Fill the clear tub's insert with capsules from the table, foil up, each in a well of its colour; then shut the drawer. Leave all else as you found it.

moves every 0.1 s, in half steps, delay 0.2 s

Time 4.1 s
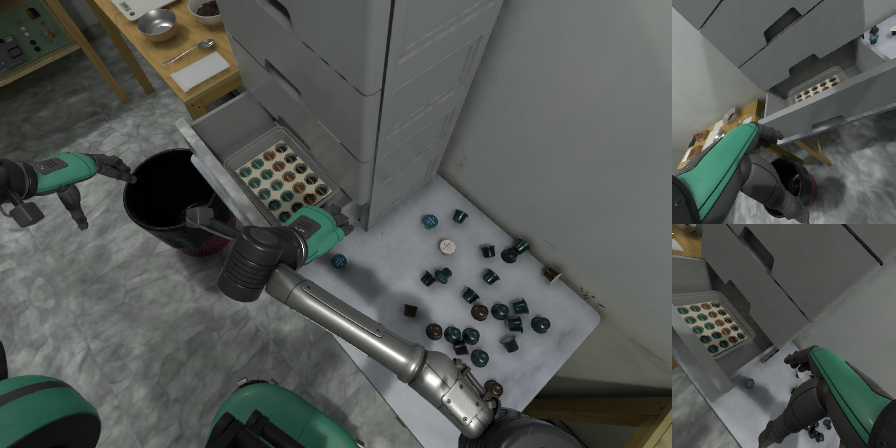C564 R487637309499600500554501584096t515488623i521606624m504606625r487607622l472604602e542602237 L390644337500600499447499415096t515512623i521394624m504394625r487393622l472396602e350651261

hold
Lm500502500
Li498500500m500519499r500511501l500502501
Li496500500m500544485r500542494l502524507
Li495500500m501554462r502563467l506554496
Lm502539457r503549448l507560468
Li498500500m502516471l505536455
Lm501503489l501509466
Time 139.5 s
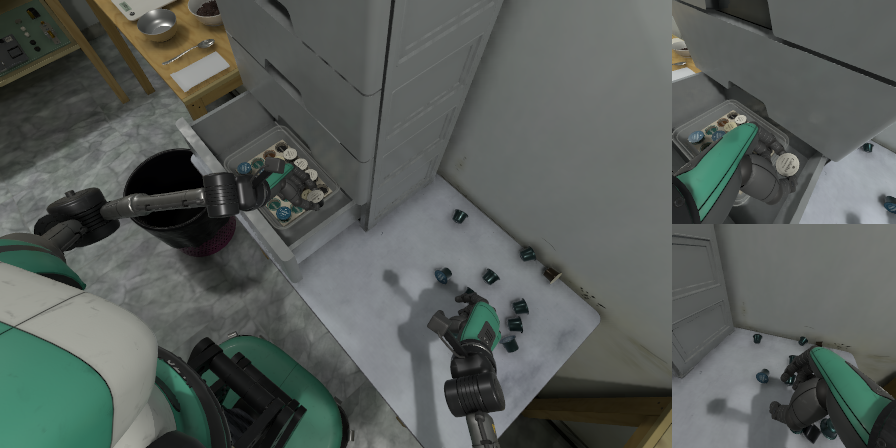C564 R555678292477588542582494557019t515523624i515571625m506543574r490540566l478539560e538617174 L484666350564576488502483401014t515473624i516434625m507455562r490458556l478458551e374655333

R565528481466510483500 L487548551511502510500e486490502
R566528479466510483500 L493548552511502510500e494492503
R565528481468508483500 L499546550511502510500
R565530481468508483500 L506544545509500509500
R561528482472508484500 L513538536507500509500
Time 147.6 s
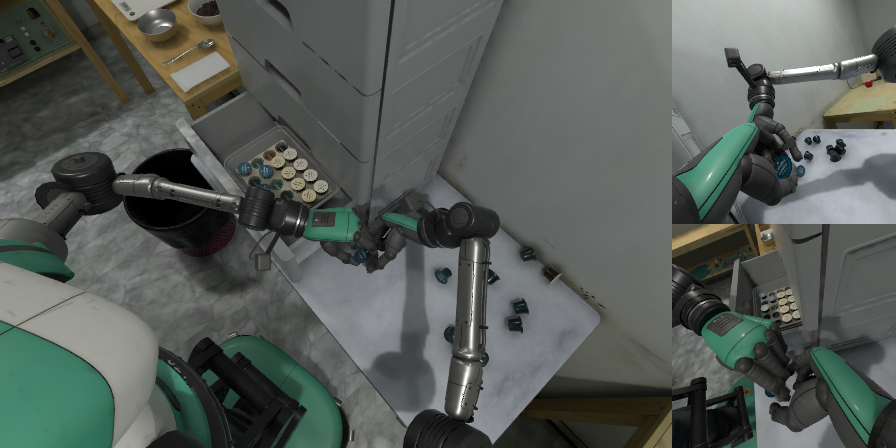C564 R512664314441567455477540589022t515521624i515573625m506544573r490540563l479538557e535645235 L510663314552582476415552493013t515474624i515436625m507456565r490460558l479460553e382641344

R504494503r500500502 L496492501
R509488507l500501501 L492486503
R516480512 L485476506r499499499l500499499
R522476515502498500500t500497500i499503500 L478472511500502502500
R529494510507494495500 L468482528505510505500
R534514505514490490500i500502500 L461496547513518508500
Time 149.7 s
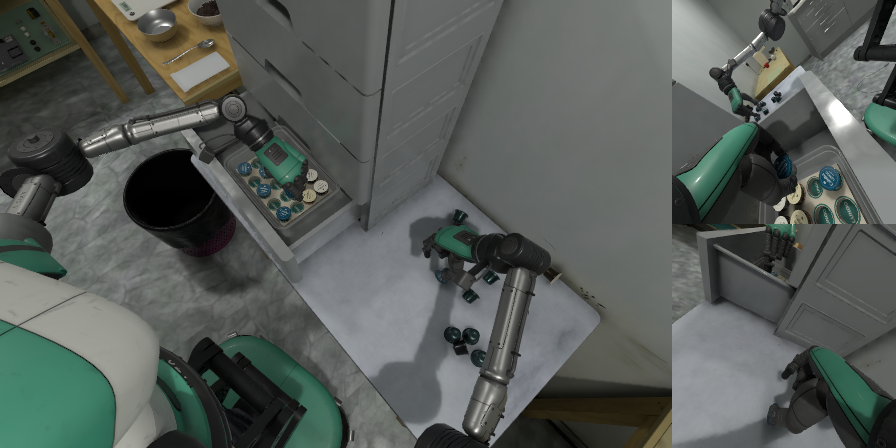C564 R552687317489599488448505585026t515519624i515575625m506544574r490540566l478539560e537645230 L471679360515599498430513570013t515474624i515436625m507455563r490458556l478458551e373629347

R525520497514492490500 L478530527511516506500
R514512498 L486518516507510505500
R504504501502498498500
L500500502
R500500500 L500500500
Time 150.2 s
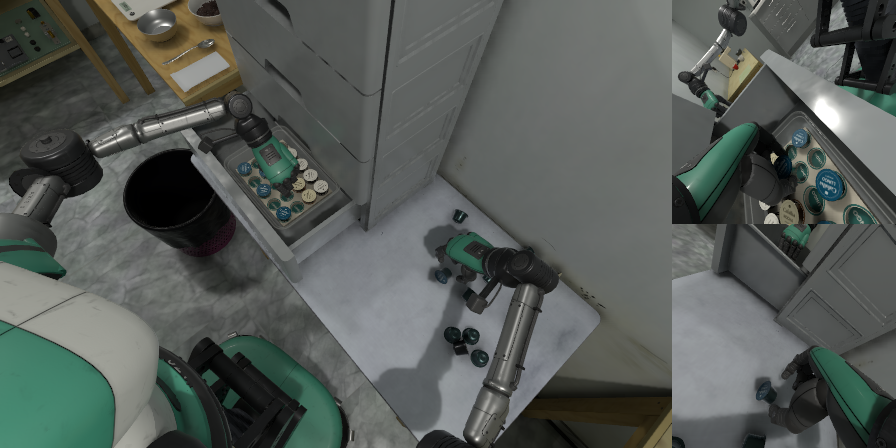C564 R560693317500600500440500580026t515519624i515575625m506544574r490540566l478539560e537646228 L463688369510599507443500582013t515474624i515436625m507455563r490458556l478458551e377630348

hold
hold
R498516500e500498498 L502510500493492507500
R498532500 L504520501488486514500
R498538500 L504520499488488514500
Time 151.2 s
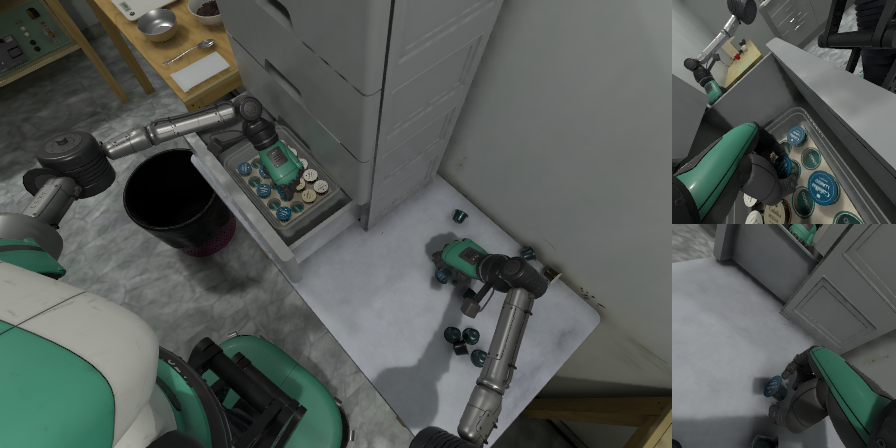C564 R560702317500600500440500580026t515519624i515575625m506544574r490540566l478539560e535648229 L463694369500600500437500578013t515474624i515436625m507455563r490458556l478458551e382631348

Rt500510500i500489500 Lt500501500i500499500r500501500
Rt500503499i500497499l501500499 Lt500502500i500498500
Rt501505498i501494498m500500497r500500498l501500498 L498500500t500502500i500498500
R500498500t501509497i501491497r500500497l501500497 Lt500505500i500492500m500500502r500500501l500501501
R500488500i501491498m500500497r500500497 L498498500t500506500i500489500m500501505r500502503
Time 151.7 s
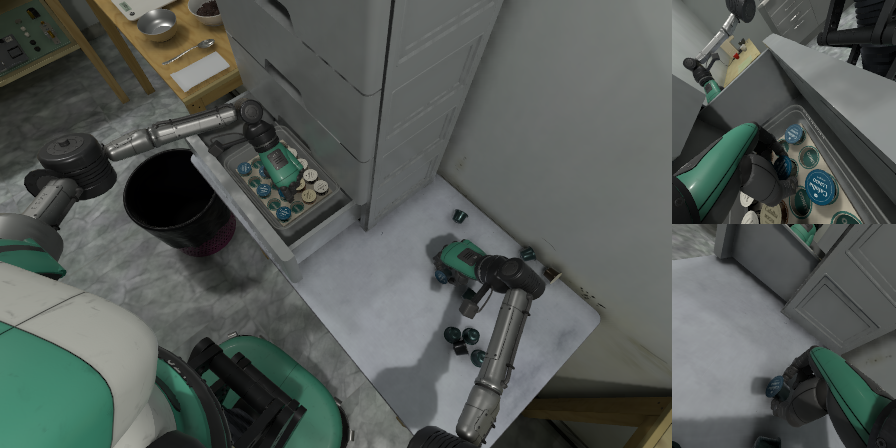C564 R560703317500600500440500580013t515527624i515567625m506544574r490540566l479539559e535648229 L463695369500600500437500578017t515476624i515434625m507455563r490458556l478458551e382632347

R500476500t501510498i501490498m500500497r500500497l501500497 L500496500t500504500i500489499m500500506r500501506l500501504
R500464500t501509498m500500497r500500497 L500488500m499500506r500501504l501501503
R496458497500502500500m500500497r500500497l500500498 L500480500i500499500m499501505l501501506
R484464498501506508500m500500497r500500497l500500498 L500474500i500502501m500501504r500500502
R470476496500512518500 L503468496m500501503r500500502l501500504e495486503
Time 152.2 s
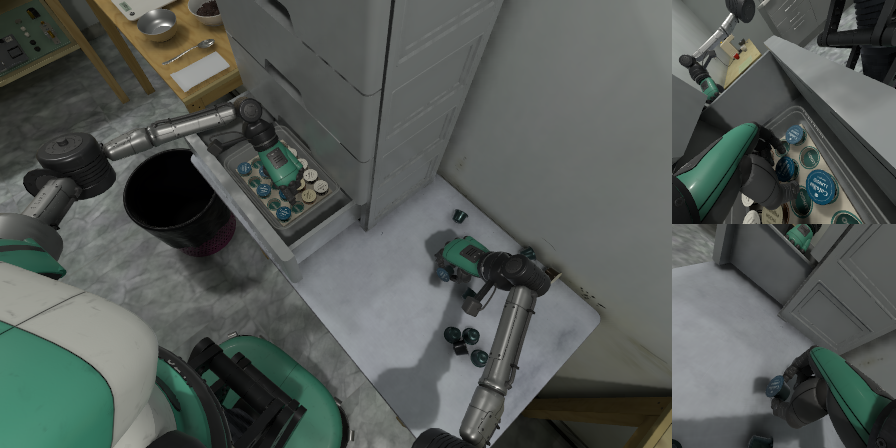C564 R560698317500600500440500580012t515528624i515566625m507544569r490540561l479539555e536647228 L463694369500600500437500578028t515482624i515422624m506455570r490460561l478460555e382632347

R458480494498516526500m500500497r500501498l500501498 L513458480499496496500r500500502e485482504
R452480493498520530500 L526450461497492492500i500501500r500500502
R449480491496520532500 L536440446498488488500r500500502
R449478491498520532500i502490497m500501498r500501499l500501499 L543432437498486484500r500500502
R448478493498520532500 L544430433496486483500
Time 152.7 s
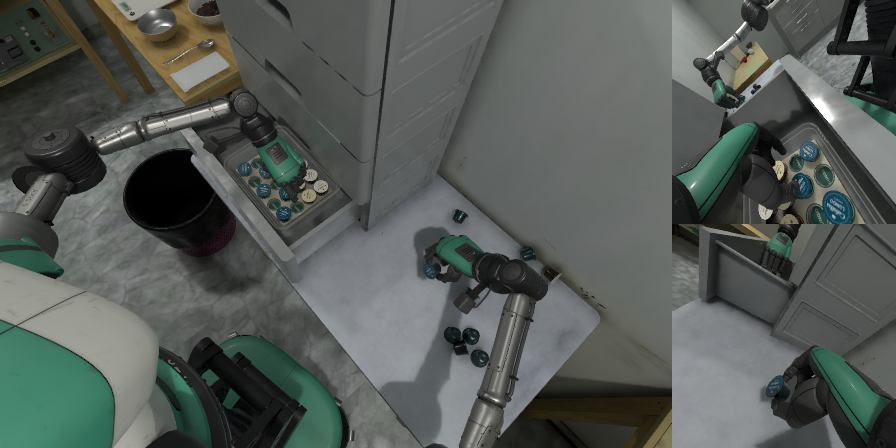C564 R549691316480598500453490588012t515528624i515566625m507544564r490540558l479540552e536649223 L467683363504600499434503575027t515482624i515424626m506457574r490460564l479461559e379628348

R448480493498520532500 L546432432496486483500t500503500i500497500
R450482493498520532500t500510498r499501499l500501499 L550440428496486483500t500504500e494488501
R450482493498522530500 L553450425496486483500
R448480493498520530500 L555462421498486484500
R447482491498520532500r500501499 L558476417498486484500
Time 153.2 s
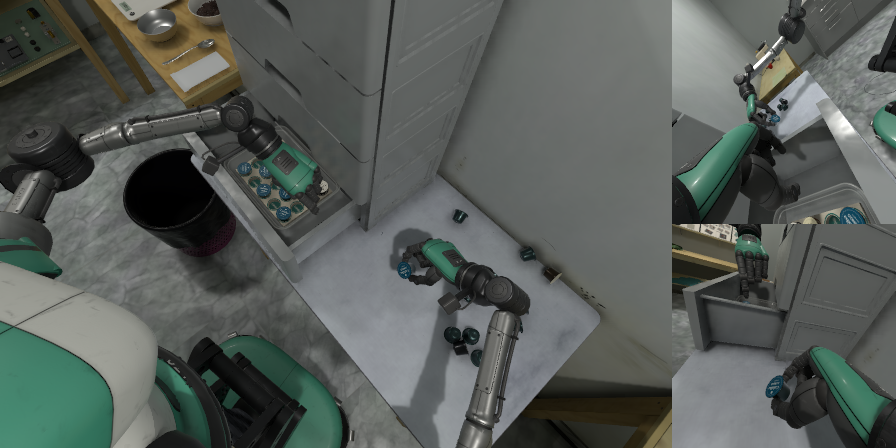C564 R535685315454588505475481595012t515528624i516566625m507545563r490542557l478542551e533654215 L481666345519598499426515565031t515485624i515422625m506457574r490460566l479461559e374626348

R449482491498520532500 L560492415496488483500
R448484493498520532500e487512460 L560508415496488485500e534512503
R452484493498518528500e487510464 L557520423498488486500
R457486492498516526500 L550526432498488486500
R466486495499514520500 L538524447498490488500
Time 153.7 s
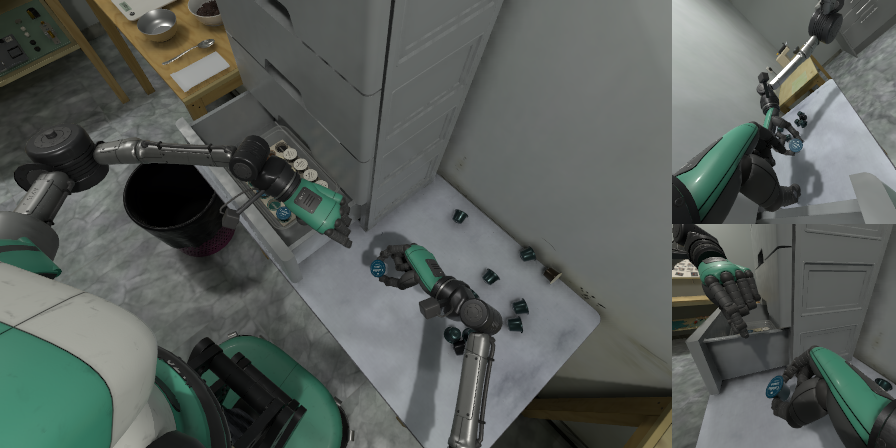C564 R520680313433572514499480598012t514528624i516566625m507545563r490543556l478542551e529658205 L497663323532595500421527555032t515486624i515421625m506457574r490460566l479461559e380627349

R474490496500510516500 L526518461499494490500
R484496498 L515512480
R494500499499502504500 L507506493500498498500
hold
Rt502510498
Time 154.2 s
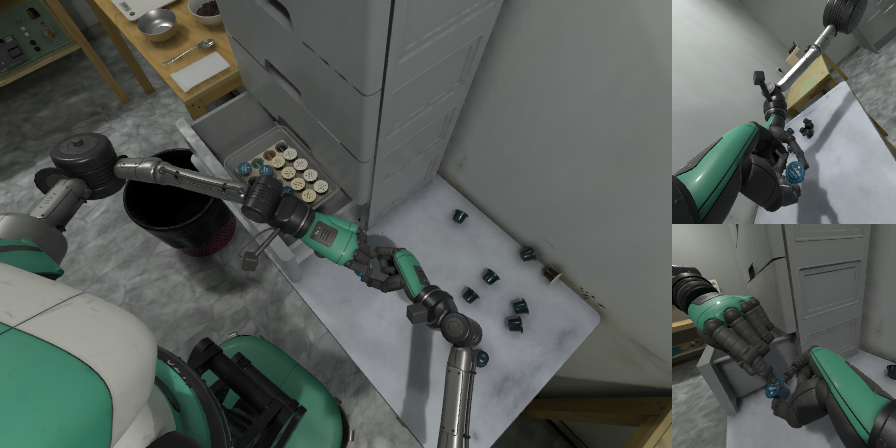C564 R513677312425563520510481598012t514528624i516566625m507545563r490543556l478542551e526660199 L505667312539592501420534550032t515486624i515421625m506457574r490460566l479461559e387632348

hold
hold
L508516503502500500500t500497500i500502500
L516532504504498501500t500493500i500506500m500500499r500500499l500500499
L516536504504498499500t500498500i500501500m500500501r500500501l500501500
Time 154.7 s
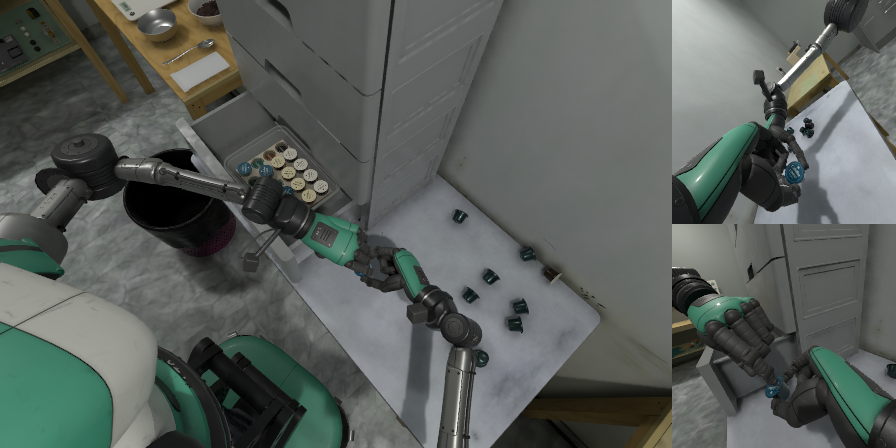C564 R513677313424562520511481598012t515528624i516566625m507545563r490543556l478542551e526660199 L505668312539592501420534550032t515486624i515421625m506457574r490460566l479461559e387633347

L513528506504498499500t500494500i500505499m500500499r500500499l500500499
L510520503t500499500i500503500m500500501r500500501l500500501
L506512501t500494500i500508500
L502504500502500500500t500490500i500511500
Rt501508498i501493498 L500500500t500490500i500507500
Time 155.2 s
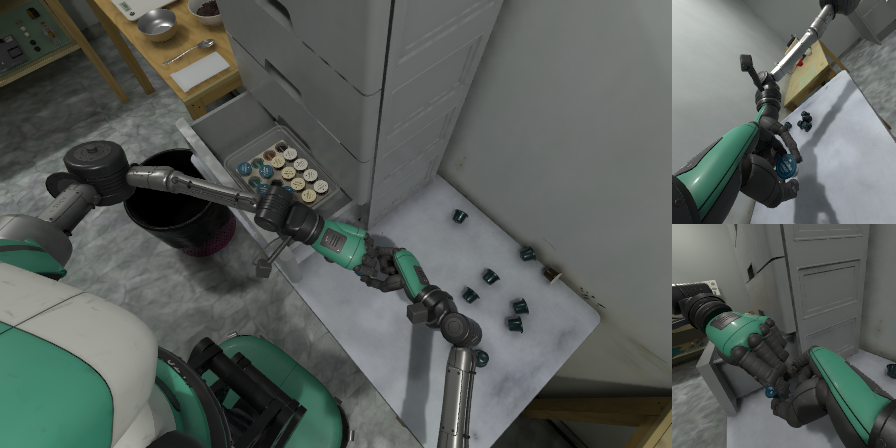C564 R513677313424562520511481598012t515528624i516566625m507545563r490543556l478542551e526660199 L509676314539592504419532550022t515479624i515427625m506457574r490460566l479461559e390636346

Rt500503499i500498499 Lt500501500i500501500
Rt500499500i500501500 Lt501499499i501506498m500500499r500500499l500500499
Rt500499500i500501500 Lt501494498i501510497m500500497r500500497l500500497
Rt500498500i500501500 Lt501490498i501511497l501500497
Rt500497500i500502500 Li501508498m500500497r500500497l501499497
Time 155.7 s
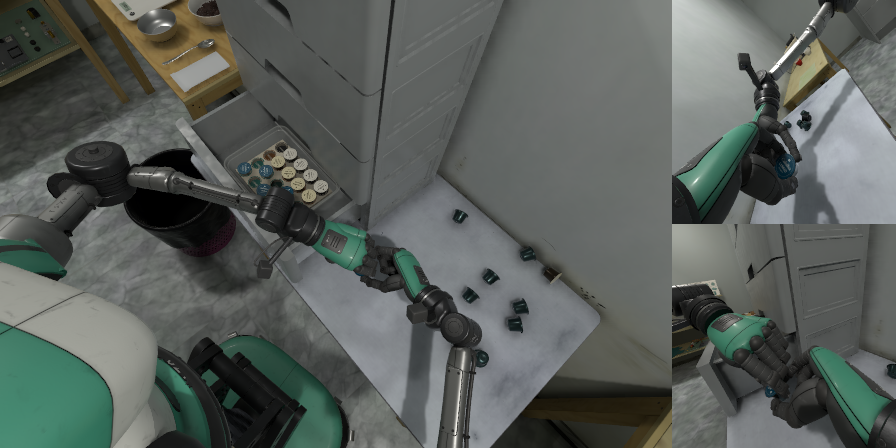C564 R513677313424562520511481598014t515527624i515567625m507545563r490543556l478542551e526660199 L509676314539592505419532550015t515475624i515433625m506457574r490460566l478461559e391636346

Rt500496500i500504500 Lt500489498i501509498m500500497r500500497l501499497
Rt500496500m500499503r500499502l500499501 Lm500500497r500500497
Rt500497500m500499507r500498506l501497503 Lm500500497r500500497l500500498
Ri500501500m500498507r500499505l500499504
Rm500500506l500499503 Lt502490498i502510498m500500497r500499497l500500498
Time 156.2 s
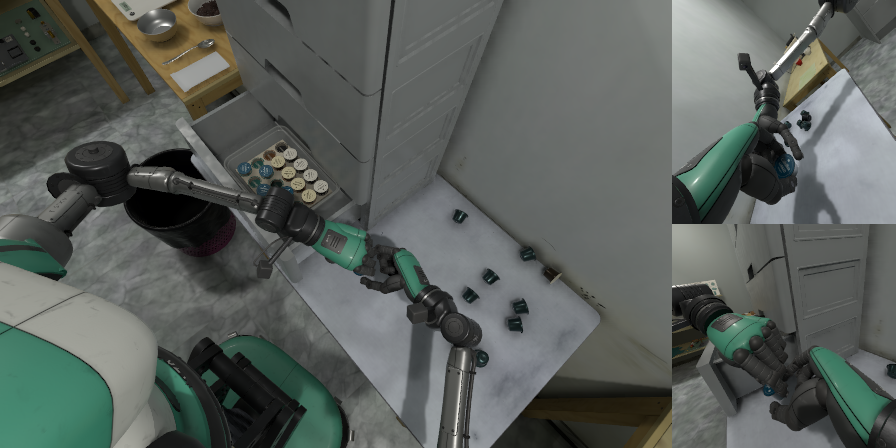C564 R513677313424562520511481598020t515522624i515571625m507544565r490542557l478541551e526660199 L509676314539592505419532550013t515473624i515435625m506457569r490460561l479460555e391636346

Ri500501500m500500505r500500502l501499505
Rr500500502 Lm500500497r500499498l500499498
Rr500500502l501500504
R500498500r500500502
R504494499r500500502l500500501 L496492499t500489497m500499499r499499499l500499499
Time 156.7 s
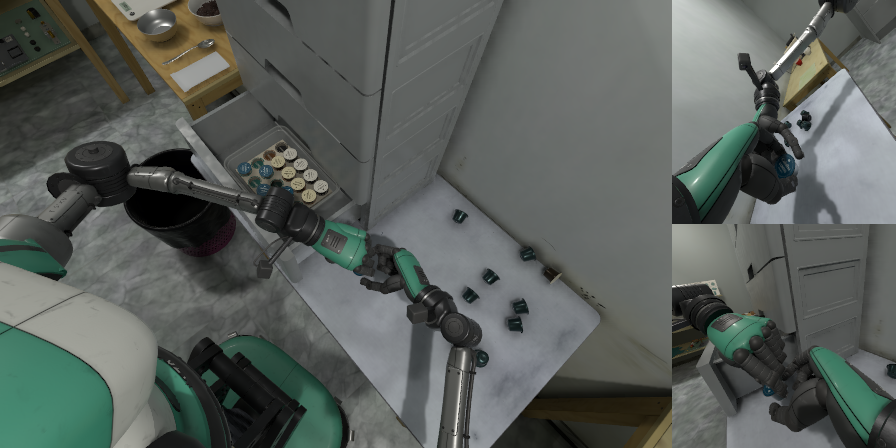C564 R513677313424562520511481598022t515521624i515573625m507543574r490541563l479539558e526660199 L509676314539592505419532550013t516474624i516435625m506457564r490459557l478459552e391636346

R511490495r500500502 L492484499
R521482493 L488474498
R529478494500502500500t500497500i500503500r500499501 L486468500m500499499r500498499
R529486496496510499500 L481470509498498502500
R527500498490522499500 L477476523495494505500
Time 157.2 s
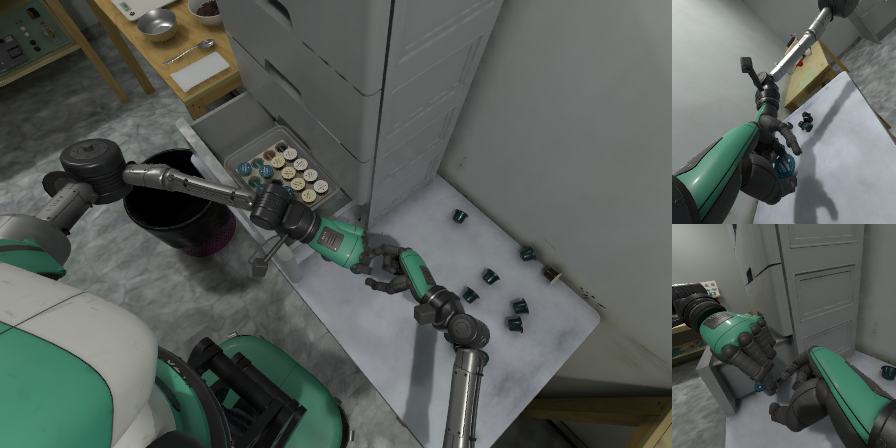C564 R516674312425562521511481598022t515521624i515573625m507543574r490541566l479539560e527659198 L507672314539592505419532550013t515474624i516435625m506456563r490458556l478458551e389635347

R529508498486530498500 L473478533493494507500
R533508498486534500500 L470478538493494507500
R535508499486534500500 L468478542493494507500
R535508499484536498500 L468474544493492507500e467474504
R533508498484536498500 L465476546491492509500e467474504
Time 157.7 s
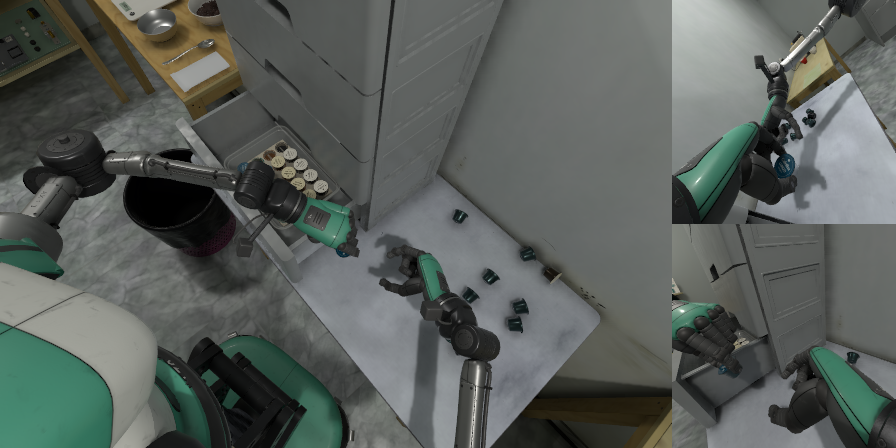C564 R524675311431565531534491594026t515518624i515576625m507543574r490540566l479539560e529655193 L500666321535594503416530544014t515474624i516435625m506455562r490457556l478458551e383631348

R533508498484536500500 L463478545491492509500
R532510500484536500500 L463484547491492509500t502489497
R534508501486536498500 L465488550490492511500
R532508500484534498500 L463500549490492511500
R532510500484536500500 L463508547491490509500
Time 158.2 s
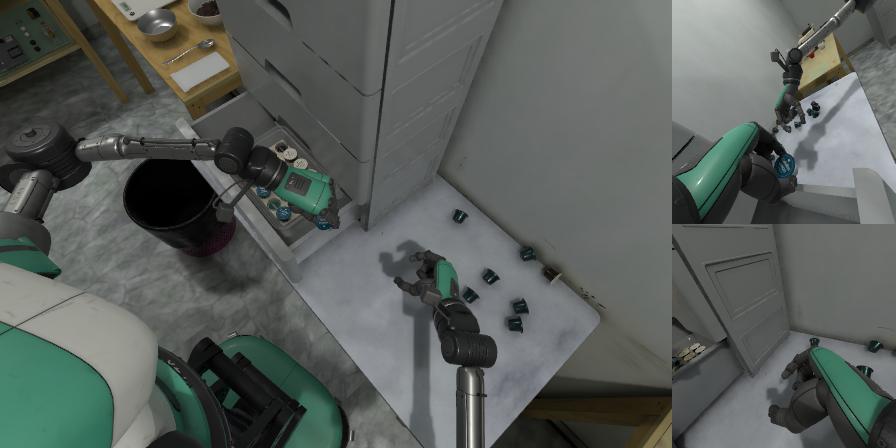C564 R534678312444571542562503578026t515518624i515576625m507543574r490540566l479539560e531650189 L490660333528596497410527536014t515473624i516435625m506455562r490457556l478458551e374625348

R532508502484536500500 L465520546491490509500
R534508501484536498500 L468528542492492511500
R534508503484536498500 L470536538492492511500
R532510502484536498500 L473540537491490509500
R532510502484536498500 L473542537491492509500
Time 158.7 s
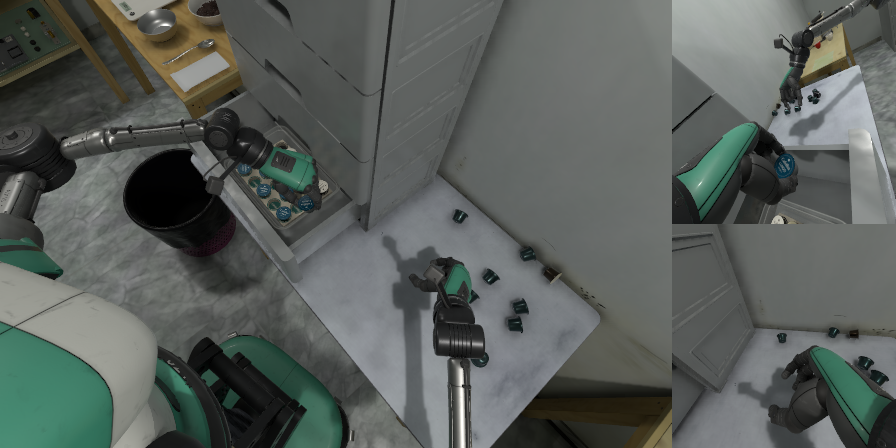C564 R544680312459578547584512553026t515518624i515576625m507543574r490540566l479539560e531652191 L481665345519598491406521526014t516473624i516435625m506455562r490457556l478458551e367625347

R532510502484534500500 L475544537491492509500e494502497
R532508502484534500500 L477544537493492509500
R532510502484536498500 L479542535493492509500
R532510502484536498500 L482542528493492509500
R534510503484534498500 L484540526493492507500
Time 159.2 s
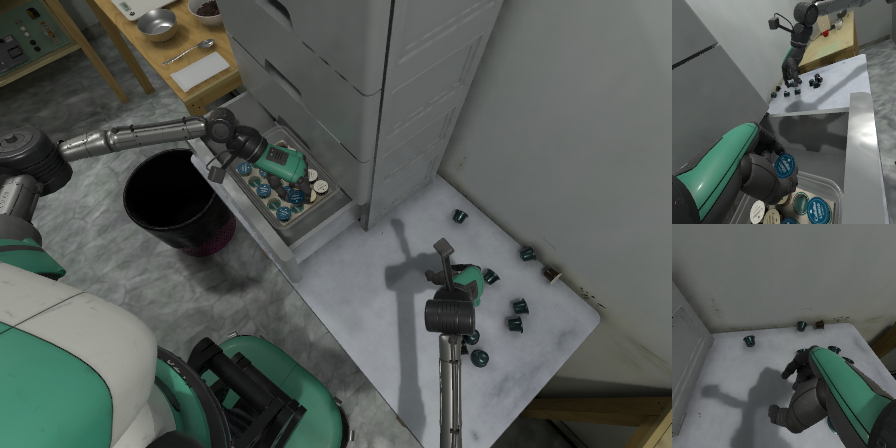C564 R553683312475585546596517520026t515518624i515576625m507543574r490540566l479539560e530656200 L474676355512598484403515517014t516473624i516435625m506455562r490457556l478458551e365626346

R532510504484534498500 L489536523495494505500
R532510504484536498500e503498555 L494532517495496505500
R532510502484536500500 L498528514495496505500
R534510503484536500500 L498522512497496504500
R534510505484536498500 L499512506
